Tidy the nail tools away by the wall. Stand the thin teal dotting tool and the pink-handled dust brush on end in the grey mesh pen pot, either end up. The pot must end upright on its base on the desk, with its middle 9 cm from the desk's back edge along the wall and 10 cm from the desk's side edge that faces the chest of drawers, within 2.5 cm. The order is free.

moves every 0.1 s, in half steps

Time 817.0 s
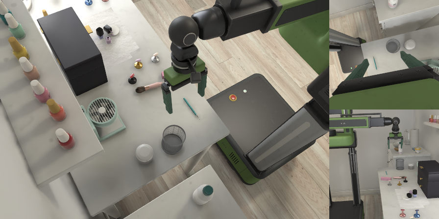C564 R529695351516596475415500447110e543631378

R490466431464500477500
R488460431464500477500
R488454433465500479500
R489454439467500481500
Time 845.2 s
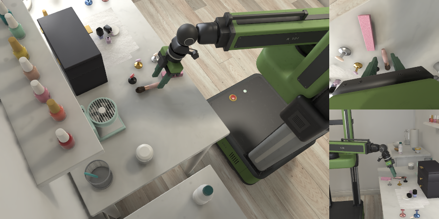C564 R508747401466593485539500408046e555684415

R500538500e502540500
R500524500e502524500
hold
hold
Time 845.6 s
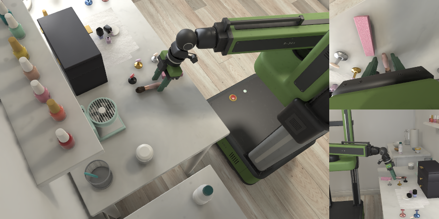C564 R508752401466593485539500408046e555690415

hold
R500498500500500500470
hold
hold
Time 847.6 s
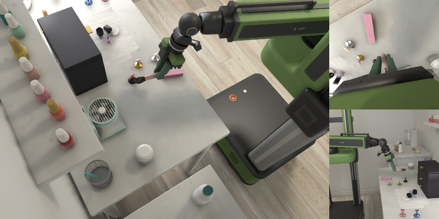C564 R508733401466593485539500408020e556671415

hold
hold
R493498483492508501500
R489492463484518502500
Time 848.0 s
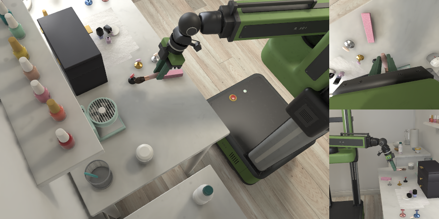C564 R507733399465592484536498407020e555670414

R482488446476526502500
R479484438472530502500
R476482435470532502500
R476480433468532503500
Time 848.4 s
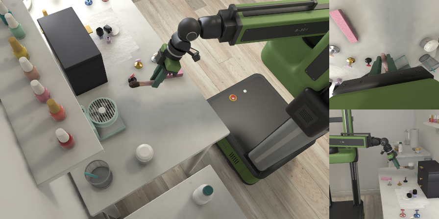C564 R503730388460588476518482403020e555671410

R476476433468532503500
R476476433466530501500
R476474435466530501500
R476472435466530501500
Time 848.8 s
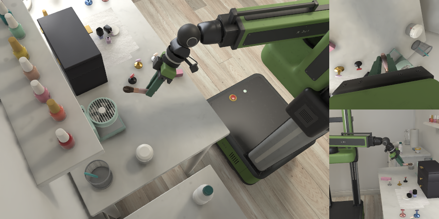C564 R500726377455583468502464407020e554671405

R477472437466530501500
R477470437465530499500
R477470437465528499500
R477470437465528497500
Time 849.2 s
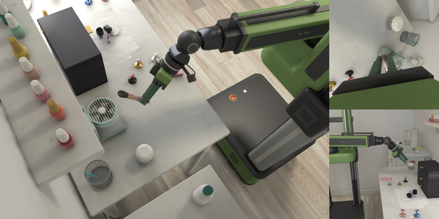C564 R495721364448575459482444419020e554671399

R477470439465528495500
R475470439465528493500
R475472439465526493500
R475472439464524491500
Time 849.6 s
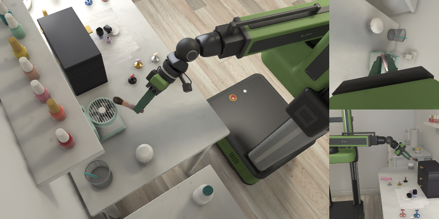C564 R491716354443568454468430436020e552671393

R475474441464524489500
R475474443464524487500
R475476443466524487500
R474476445465522485500
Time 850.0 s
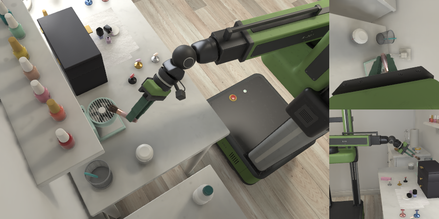C564 R486712343441562448454421459020e549671387

R476476445463520483500
R476476449463520483500
R477478451465520481500
R475480453465520481500
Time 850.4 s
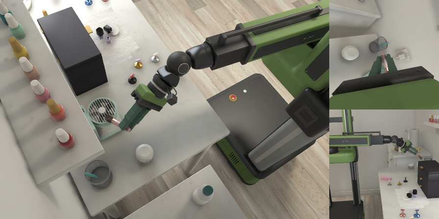C564 R481708333440556442440421487020e545671382

R475482455467518479500
R475482457466518477500
R474484459466516477500
R474484461466516477500
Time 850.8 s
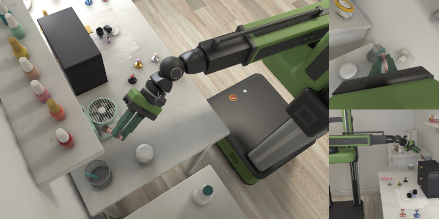C564 R476705325441551437429431510020e539671377

R472484462468516474500
R470484464468516474500
R468486464468516472500
R468486464468516472500
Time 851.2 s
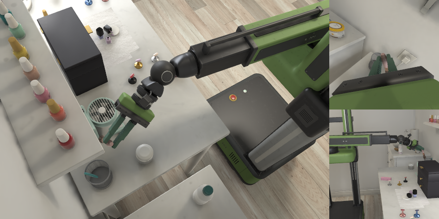C564 R471703319443548434421445529020e533671373

R470486462468516472500
R470486462470514472500
R468490460471514470500
R468494458473516470500
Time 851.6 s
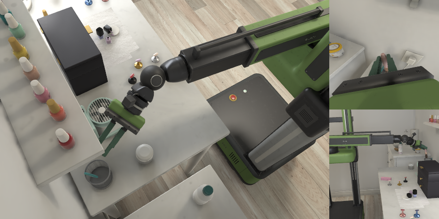C564 R465701311445545430416471547020e525671369

R467498456475516467500
R469500456477516467500
R474504461481514470500
R481506468486512476500
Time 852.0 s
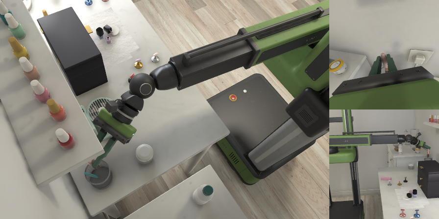C564 R460701304447545428418493556020e518671362

R489504481492506485500
hold
hold
hold
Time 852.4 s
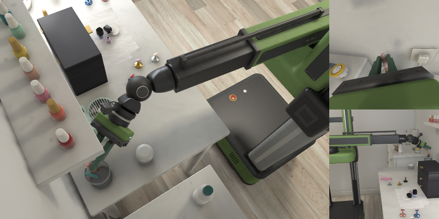C564 R458702301448546428419500559020e516671360

hold
R500508502e500508500
R500522502e500522500
R500540500e500538498
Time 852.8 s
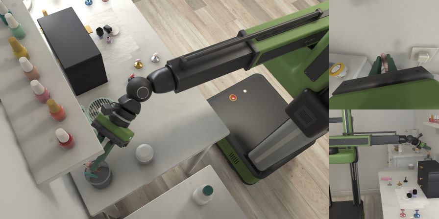C564 R459704301448546428419500559020e516672360

R498556500e497548496
R500566500e497552494
R500566500e497554496
R500560500e500552498
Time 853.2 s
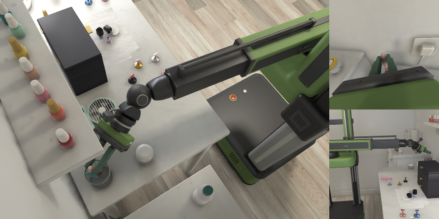C564 R458714301448548429419500559020e516682360

R500560500e500552498
R500558500e500552498
R500558500e500552500
R500552500e502552502
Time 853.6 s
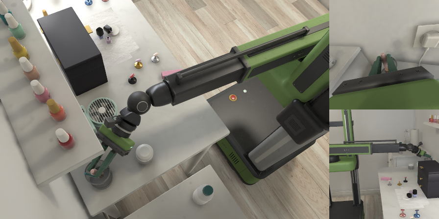C564 R458724301449548429419500559020e515692360

R500538502e503548504
R500520502
hold
hold
hold
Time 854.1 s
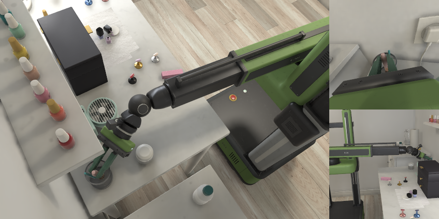C564 R459729301448546428419500559020e516698360

hold
R500500500500500500510
hold
hold
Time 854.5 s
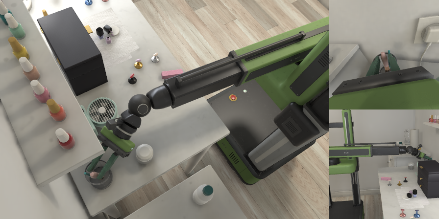C564 R459729301448546428419500559030e516698360

hold
R498496500498500500500
R495474495489500506500
R495452495482500513500
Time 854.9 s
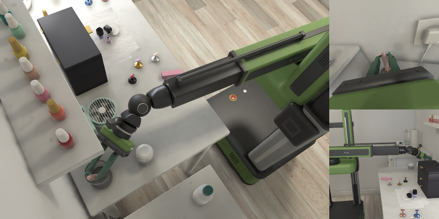C564 R458727301448544427419501559030e516698361

R513444520478500517500
R534450554482500515500
R554466581
R564482592495500505540
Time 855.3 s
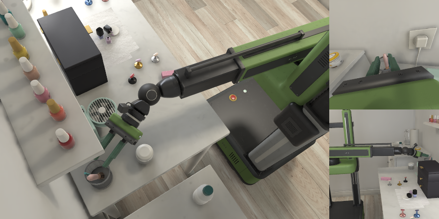C564 R463719308444532423419500559030e523698370

R566496591500500500540
R562504580502500498540
R540504551502500498540
R520502523502500498540
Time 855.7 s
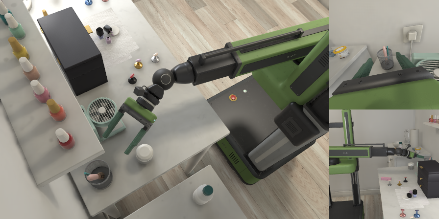C564 R475718323444532423419500559088e535697383

R503504506500500500529
hold
hold
hold
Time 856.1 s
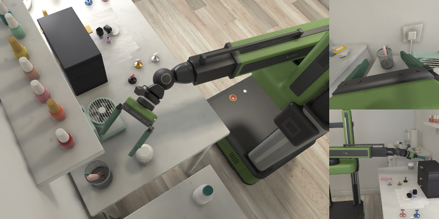C564 R475719324444532423419500559110e535698384

hold
hold
hold
hold
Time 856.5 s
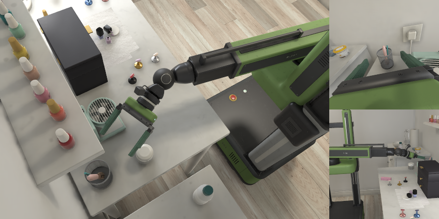C564 R475719324444532423419500559110e535698384

hold
hold
hold
hold
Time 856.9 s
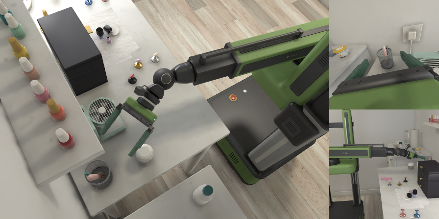C564 R475719324444532423419500559110e535698384

done
